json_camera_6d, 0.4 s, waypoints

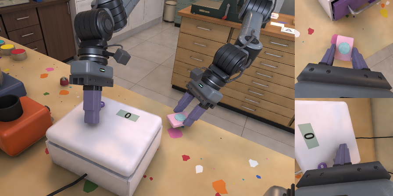R -126 45 470, -3 100 -1, -41 -2 -91, 0. L 110 54 634, -55 77 33, -37 -58 73, 49. Camera 454, 7 -80 -60
{"right": {"position": [-0.126, 0.045, 0.470], "rotation": [0.912, 0.020, -0.409, -0.409, -0.019, -0.913], "gripper": 0.000}, "left": {"position": [0.110, 0.054, 0.634], "rotation": [-0.750, -0.278, -0.600, -0.367, -0.580, 0.728], "gripper": 0.049}}

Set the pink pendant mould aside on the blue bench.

{"right": {"position": [-0.126, 0.049, 0.475], "rotation": [0.911, 0.022, -0.411, -0.411, -0.012, -0.911], "gripper": 0.000}, "left": {"position": [0.147, 0.081, 0.634], "rotation": [-0.734, -0.258, -0.628, -0.408, -0.572, 0.712], "gripper": 0.030}}
